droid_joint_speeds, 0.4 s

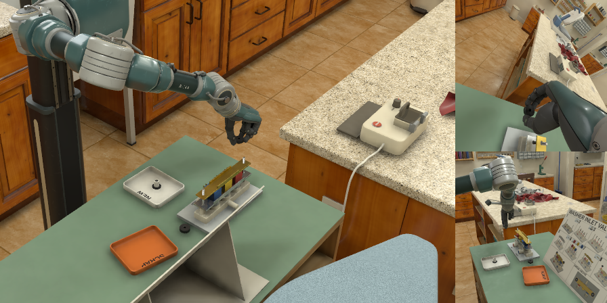R joints 104 17 -122 98 104 -24 -5, 485 123 966, -1 0 -100, 22 97 0, 18, tips 15 30 124, 24 63 125, 6 64 125, -10 42 56, -22 42 51. Torso joints 746. Base. Camera 1312 -1154 2045, -45 67 -59, 81 59 5

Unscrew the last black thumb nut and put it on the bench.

[0.00, -0.09, -0.14, 0.18, -1.57, -0.06, 2.13, 0.96, -0.002, -0.011, 0.004, -0.002, 0.005, 0.000, 0.001, 0.005, 0.003, 0.000, 0.000, 0.000, 0.000, 0.000, 0.000, 0.002, 0.000, 0.000, 0.000]
